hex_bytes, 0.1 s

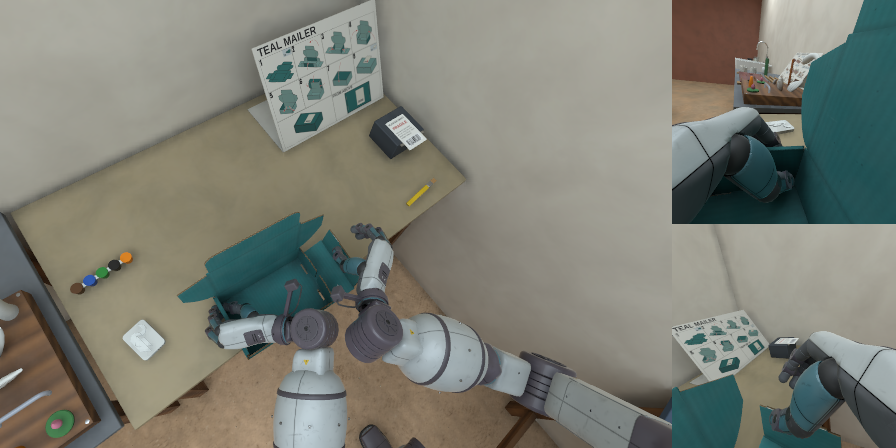R 162 796 317, -39 69 61, 68 -22 69, 44, tips 21 26 153, 30 90 155, 6 90 155. L -122 917 170, -49 72 49, 80 14 59, 3, tips 21 -44 153, 30 -68 155, 6 -67 154. Base. Camera 950, 15 90 41, 99 -16 0

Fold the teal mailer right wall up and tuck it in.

800800800800800800A1A800800800800800800800800800815845806800800800FFF800800800800800800800800800800800800
